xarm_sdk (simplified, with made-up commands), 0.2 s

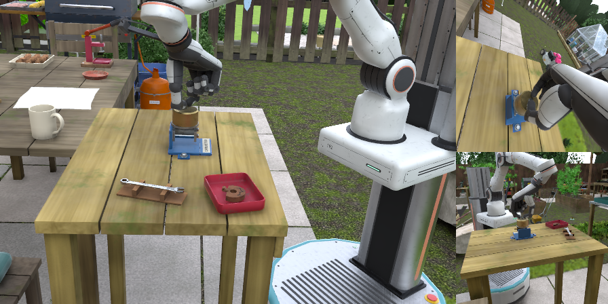R 600 -173 107, 0 0 -100, -87 -49 0, 2, tips 24 50 154, 25 84 157, 9 62 102, -14 58 88, -31 57 80. Base. Camera 1139 784 477, -53 -75 -40, -83 55 6
arm.set_servo_cartesian([599.6, -173.0, 107.0, -180.0, 0.2, -60.8])
arm.set_gripper_position(15)
arm.move_thumb(23.9, 49.7, 154.3)
arm.move_index(25.3, 84.3, 156.7)
arm.move_middle(9.3, 62.4, 102.2)
arm.move_ring(-13.7, 57.7, 88.5)
arm.move_little(-31.2, 57.1, 80.2)
base.move(0.0, 0.0, 0.0)

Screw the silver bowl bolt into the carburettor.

arm.set_servo_cartesian([599.1, -174.4, 108.2, -180.1, 0.0, -34.3])
arm.set_gripper_position(10)
arm.move_thumb(23.9, 50.5, 154.4)
arm.move_index(25.1, 83.1, 156.4)
arm.move_middle(8.3, 62.2, 105.1)
arm.move_ring(-13.7, 57.7, 91.4)
arm.move_little(-29.9, 56.5, 81.9)
base.move(-0.1, 0.0, 0.0)
